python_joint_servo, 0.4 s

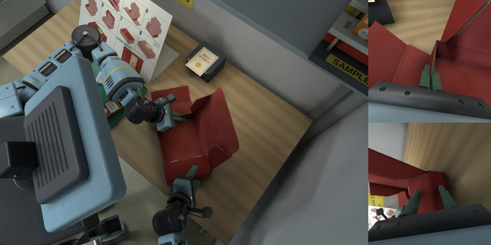R joints 129 59 -99 135 48 -49 121, 508 -139 81, 65 46 -61, -18 -68 -71, 47. L joints 118 35 -93 119 42 -75 78, 567 86 23, 68 -15 -71, -22 -98 0, 3. Torso joints 337. Base. Camera 379 -268 1003, 18 32 -93, 90 -43 3
right.servo_j([2.251, 1.038, -1.720, 2.362, 0.846, -0.860, 2.112])
right.gripper.move(0.047)
left.servo_j([2.062, 0.617, -1.620, 2.077, 0.728, -1.305, 1.367])
left.gripper.move(0.003)
torso.move(0.337)
base.move(0.000, 0.000, 0.000)

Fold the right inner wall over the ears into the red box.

right.servo_j([2.284, 0.954, -1.725, 2.327, 0.905, -0.943, 2.080])
right.gripper.move(0.048)
left.servo_j([2.048, 0.617, -1.633, 2.073, 0.704, -1.288, 1.367])
left.gripper.move(0.000)
